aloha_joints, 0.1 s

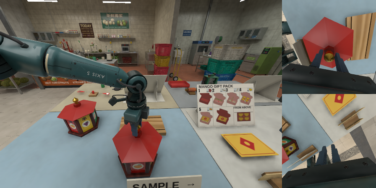R joints 28 131 -17 119 -51 86 34, 270 -422 317, 0 0 -100, -39 -92 0, 16. L joints 124 11 -115 101 -58 69 144, 395 -2 211, 0 -1 -100, 93 -37 0, 39. Torso joints 373. Base. Camera 120 -5 527, 87 -4 -48, -5 -100 0
[2.170, 0.194, -2.012, 1.755, -1.006, 1.204, 2.512, 0.35, 0.483, 2.293, -0.305, 2.079, -0.883, 1.503, 0.592, 0.14, 0.373, 0.000, 0.000, 0.000]

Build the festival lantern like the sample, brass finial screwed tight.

[2.181, 0.189, -2.025, 1.756, -0.994, 1.193, 2.601, 0.00, 0.483, 2.293, -0.305, 2.079, -0.883, 1.503, 0.592, 0.14, 0.373, 0.000, 0.000, 0.000]
